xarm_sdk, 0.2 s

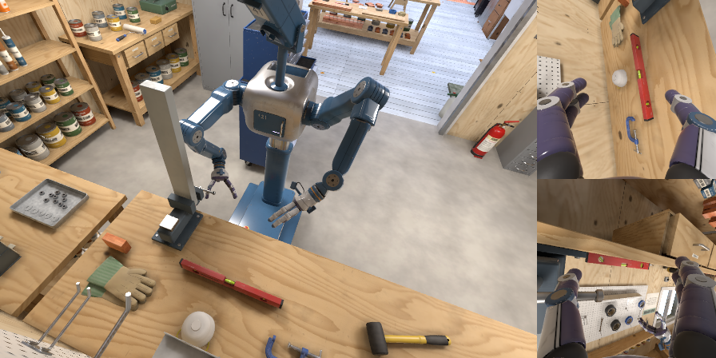R 432 -146 20, 82 46 -35, -55 80 -23, 126, tips 0 -73 146, 12 74 147, -12 74 147. L 639 211 311, 55 -57 -61, -63 18 -75, 109, tips 0 64 145, 12 -62 146, -12 -62 146. Camera 1133 288 1098, -63 -17 -75, -34 94 7
right.set_servo_cartesian([432.4, -145.7, 20.5, -147.0, 65.5, -114.9])
right.set_gripper_position(850)
right.move_thumb(0.0, -73.3, 146.2)
right.move_index(11.5, 74.1, 146.9)
right.move_middle(-11.5, 74.0, 146.8)
left.set_servo_cartesian([638.6, 211.1, 311.3, -128.8, -15.2, -124.0])
left.set_gripper_position(733)
left.move_thumb(0.0, 63.7, 145.1)
left.move_index(11.5, -62.1, 146.3)
left.move_middle(-11.5, -62.0, 146.3)

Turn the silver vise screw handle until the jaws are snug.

right.set_servo_cartesian([434.2, -145.6, 56.8, -134.4, 66.5, -103.1])
right.move_thumb(0.0, -69.5, 147.6)
right.move_index(11.5, 74.2, 146.9)
right.move_middle(-11.5, 74.1, 146.8)
left.set_servo_cartesian([638.1, 211.5, 311.4, -128.8, -15.2, -124.0])
left.set_gripper_position(734)
left.move_thumb(0.0, 63.6, 145.1)
left.move_index(11.5, -62.9, 146.9)
left.move_middle(-11.5, -62.8, 146.9)
